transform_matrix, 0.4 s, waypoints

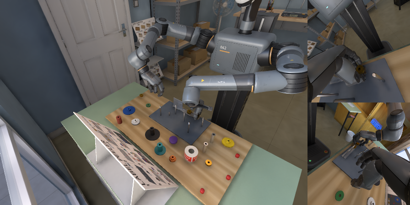R 528 -247 134, 0 0 -100, -15 99 0, 45, tips 17 16 124, 26 78 125, 6 78 124, -13 41 66. L 451 -3 46, 1 1 -100, 96 27 1, 31, tips 17 -23 123, 26 -71 125, 6 -70 124, -13 -40 63. Base. Camera 1032 287 662, -52 -57 -64, -70 71 -6
right matrix: -0.988 -0.154 0.003 0.528 -0.154 0.988 -0.002 -0.247 -0.003 -0.003 -1.000 0.134; gripper: 0.045; thumb: 0.017 0.016 0.124; index: 0.026 0.078 0.125; middle: 0.006 0.078 0.124; ring: -0.013 0.041 0.066
left matrix: -0.274 0.962 0.008 0.451 0.962 0.273 0.008 -0.003 0.006 0.009 -1.000 0.046; gripper: 0.031; thumb: 0.017 -0.023 0.123; index: 0.026 -0.071 0.125; middle: 0.006 -0.070 0.124; ring: -0.013 -0.040 0.063
base: 0.000 0.000 0.000

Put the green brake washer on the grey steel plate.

right matrix: -0.988 -0.154 0.004 0.527 -0.154 0.988 -0.003 -0.246 -0.003 -0.003 -1.000 0.134; gripper: 0.046; index: 0.027 0.078 0.125; ring: -0.013 0.040 0.066
left matrix: -0.741 0.671 -0.003 0.451 0.671 0.741 0.001 -0.002 0.003 -0.002 -1.000 0.047; gripper: 0.020; thumb: 0.017 -0.029 0.123; index: 0.026 -0.066 0.125; middle: 0.006 -0.064 0.124; ring: -0.013 -0.041 0.066
